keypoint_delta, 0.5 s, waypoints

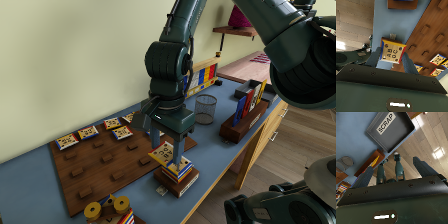R 517 138 782, 0 100 0, 96 0 29, 110. L 0 295 297, 0 100 0, -74 0 67, 58. Base. Camera 439, 1 53 84, 100 -2 0

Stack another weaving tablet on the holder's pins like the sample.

R500500500 L530507534509501494493501506 B500500500
